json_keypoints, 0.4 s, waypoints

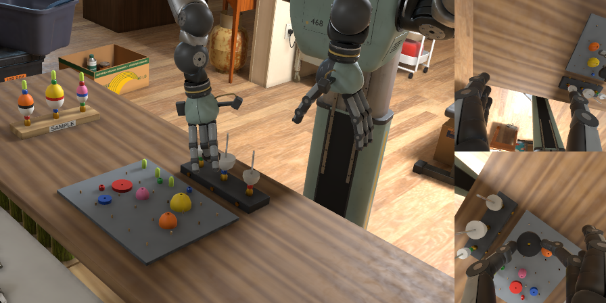R 534 -93 191, -11 22 -97, 88 48 1, 39, tips 0 -31 145, 23 88 140, 0 25 147, -23 88 140. L 527 190 346, 0 0 -100, 0 -100 0, 126, tips 0 76 145, 23 -74 147, 0 -74 147, -23 -74 147. Base. Camera 1560 603 844, -75 -47 -46, -57 82 8
{"right": {"points": [547.7, -119.8, 306.9, 508.3, -107.0, 190.6, 559.6, -78.8, 191.0], "thumb": [0.0, -31.1, 144.9], "index": [23.0, 87.8, 139.7], "middle": [0.0, 25.2, 146.7], "ring": [-23.0, 88.3, 139.6]}, "left": {"points": [527.3, 189.6, 465.9, 527.0, 116.5, 345.9, 527.0, 262.6, 345.9], "thumb": [0.0, 75.7, 144.9], "index": [23.0, -74.1, 146.5], "middle": [0.0, -74.0, 146.5], "ring": [-23.0, -74.0, 146.5]}, "base": [0.0, 0.0, 0.000]}

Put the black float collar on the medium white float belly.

{"right": {"points": [471.7, -110.6, 309.7, 435.9, -98.5, 193.7, 471.4, -72.6, 193.7], "thumb": [0.0, -27.1, 143.9], "index": [23.0, 88.5, 139.8], "middle": [0.0, 17.4, 144.8], "ring": [-23.0, 88.7, 139.1]}, "left": {"points": [527.4, 189.7, 465.8, 527.1, 116.7, 345.8, 527.0, 262.8, 345.9]}, "base": [0.1, 0.0, 0.000]}
